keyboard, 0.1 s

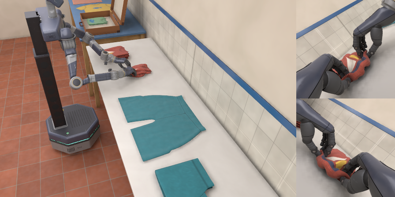R -121 1207 1872, 38 82 44, 53 -58 62, 4, tips 16 40 122, 21 58 125, 4 60 125, -13 54 122, -27 56 110. L -164 1208 1966, 57 82 -11, -80 58 16, 3, tips 16 -41 122, 21 -59 125, 4 -59 125, -13 -54 122, -28 -56 109. Base. Camera 1226, 1 62 79, 100 -1 0

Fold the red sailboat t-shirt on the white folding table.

R> r2 x4 L> r2 x3
